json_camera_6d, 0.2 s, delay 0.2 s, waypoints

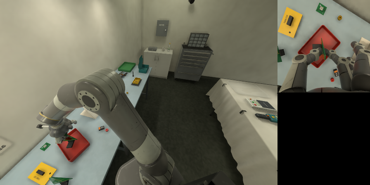R -510 292 639, -32 66 68, -7 -73 68, 0, tips 0 -14 175, 30 94 176, 0 5 177, -30 94 176. Camera 794, 0 -76 -65
{"arm": {"position": [-0.510, 0.292, 0.639], "rotation": [-0.946, -0.166, -0.277, -0.071, -0.730, 0.680], "gripper": 0.000, "thumb": [0.000, -0.014, 0.175], "index": [0.030, 0.094, 0.176], "middle": [0.000, 0.005, 0.177], "ring": [-0.030, 0.094, 0.176]}}

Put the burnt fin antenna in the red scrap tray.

{"arm": {"position": [-0.510, 0.324, 0.665], "rotation": [-0.947, -0.167, -0.276, -0.070, -0.729, 0.681], "gripper": 0.000, "thumb": [0.000, 0.003, 0.168], "index": [0.030, 0.094, 0.176], "middle": [0.000, -0.022, 0.162], "ring": [-0.030, 0.094, 0.176]}}
